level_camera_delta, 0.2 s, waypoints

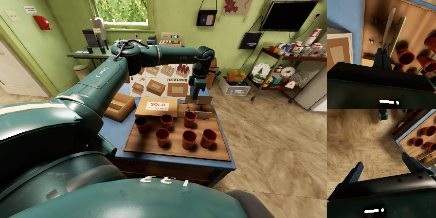R 361 112 69, 0 100 0, -82 0 57, 110. L 167 347 474, 1 100 1, -9 1 -100, 2. Base. Head 35 42. Camera 469, 0 67 74, 100 0 0

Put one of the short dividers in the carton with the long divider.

R500500500 L470471501499491501498 B499500500 E498500
